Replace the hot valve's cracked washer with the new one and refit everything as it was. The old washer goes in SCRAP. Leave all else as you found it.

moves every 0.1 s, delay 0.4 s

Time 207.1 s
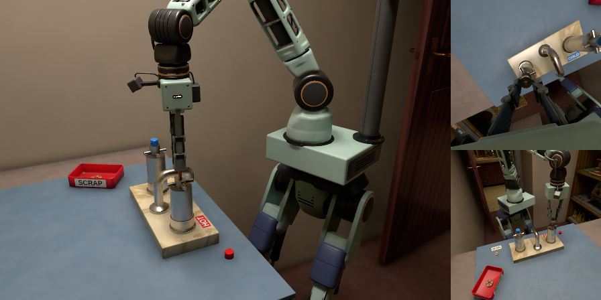C522 R472588452499600500477500597026e514491524

hold
R500507500
R500512500500503500500
R500509500501522500500
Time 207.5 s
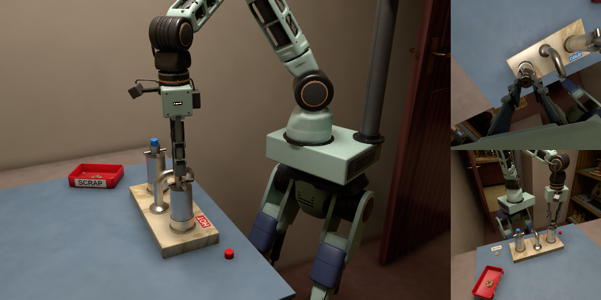C522 R472591452500600500478500597026e513492524

R500504500501542500500
R500502500500550500500
R500502500501552500500
R500502500501553500500
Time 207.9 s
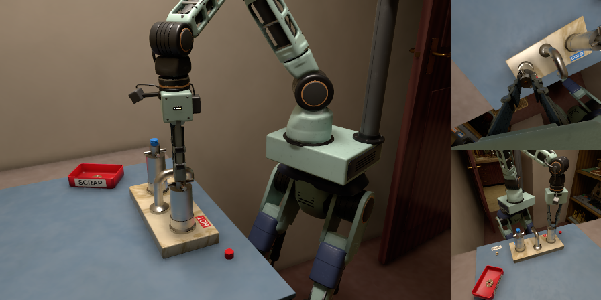C522 R472594452500600500484500599026e512492524

R500502500501552500500e507498492
R500502500501553500500
R500502500501553500500
R500502500501553500500
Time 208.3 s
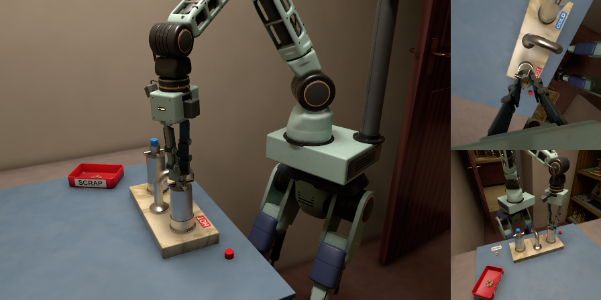C522 R472594452500600500547500588026e517490519

R500502500501552499500
R500502500501552499500
R500502500501553500500
R500502500501553500500
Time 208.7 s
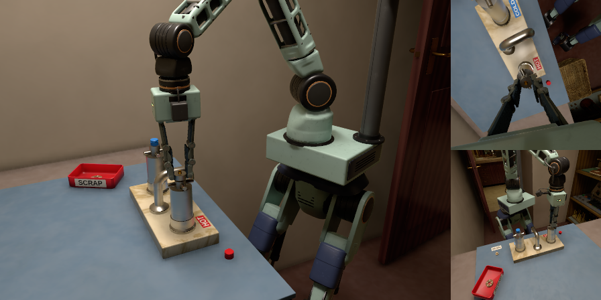C522 R472594452500600500596501529026e521488516

R500502500501552499500
R500502500501553500500
R500502500501553500500e502500495
R499502500501553500500
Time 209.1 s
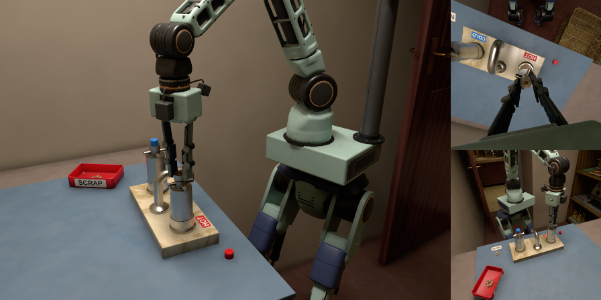C522 R473594452500600499583500444026e524487512

R499502500501552500500
R500502500501552500500
R500502500501552500500
R500502500501553499500
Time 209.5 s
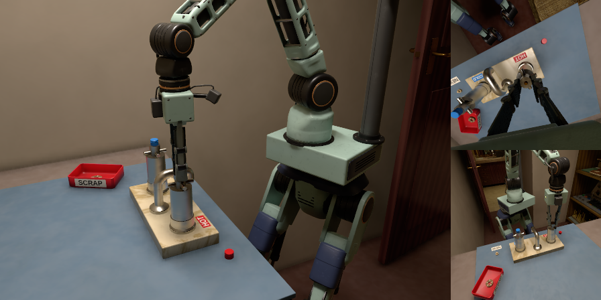C522 R473594452500600499518499402026e527487510

R499502500501554499500
R500502500501552499500
R500502500501552500500
R500502500501552499500
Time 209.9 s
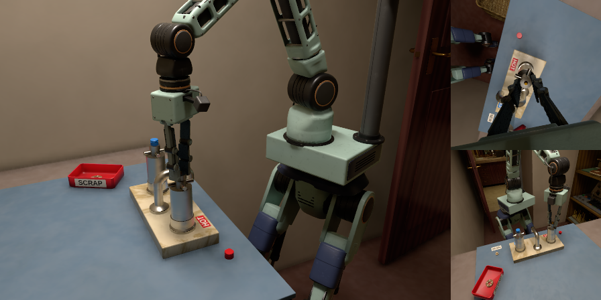C522 R473594452499600499443499418026e529486508

R500502500501553499500
R500502500501553499500e500501495
R500502500501549499500
R500502500501531499500
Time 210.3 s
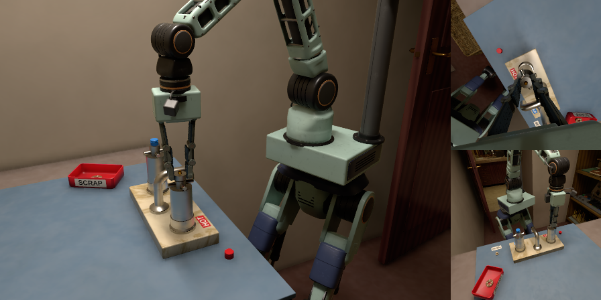C522 R473594452499600499401499483026e532486505

hold
hold
hold
R500502500501500499513
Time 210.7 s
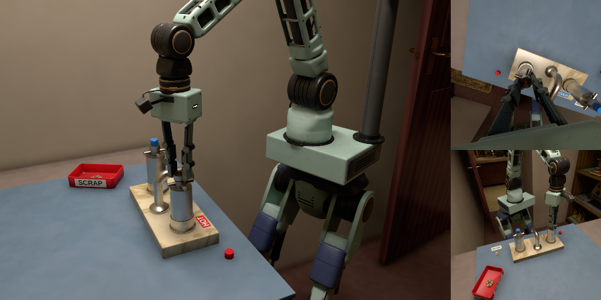C522 R472594452499600499415500553026e533486503

hold
hold
R500500501500500500500
R500500501500488500500
R500500500500466500500
